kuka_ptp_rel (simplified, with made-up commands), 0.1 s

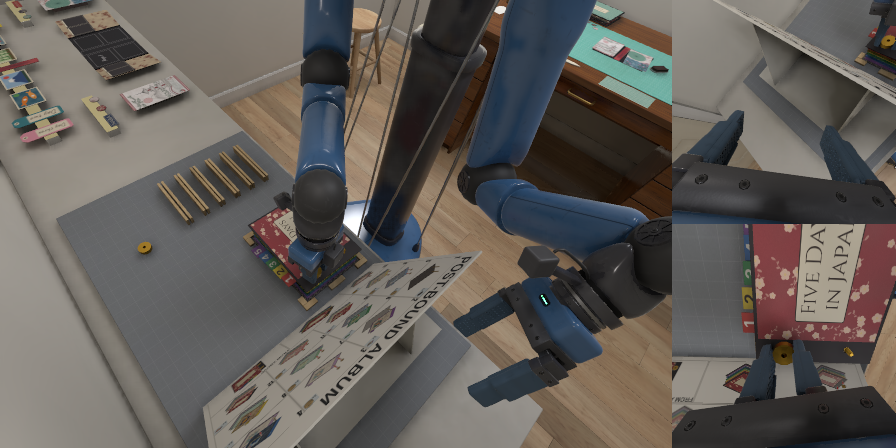R joints -47 32 68 0 -100 -55, 451 180 88, 0 0 -100, -98 -21 0, 24. L joints 54 11 122 44 -111 87, 434 457 251, 63 -23 -74, -73 -51 -46, 94. Torso joints 717. Base. Camera 653 390 670, -43 -37 -82, -73 68 8

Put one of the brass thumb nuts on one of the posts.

R: PTP_REL {A1 -0.01, A2 0.00, A3 0.00, A4 -0.02, A5 0.01, A6 11.82}
R: GRIP(14.6)
